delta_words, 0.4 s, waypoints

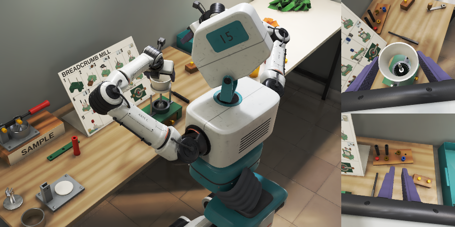R 90 978 1723, -46 77 44, 69 0 72, 18. L -20 1000 1447, 12 78 62, 98 0 -19, 92. Base. Camera 1231, 1 64 77, 100 -2 0

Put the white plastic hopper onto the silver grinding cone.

R right 0 L left 1 down 65 near 1 tipaway 0 close 12 B500500500
